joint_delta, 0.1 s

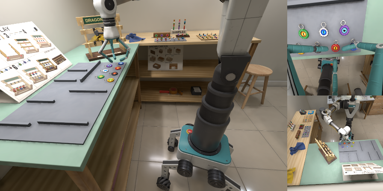R joints 100 24 -105 83 -84 78 -13, 567 -21 854, 0 0 -100, -33 -94 0, 46, tips 0 -30 167, 25 14 168, -25 15 167. Torso joints 302. Base. Camera 145 608 1143, 31 -75 -58, -93 -35 -5

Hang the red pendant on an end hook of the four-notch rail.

R495499497500496495501500t500500500i500500500m500500500 B500500500
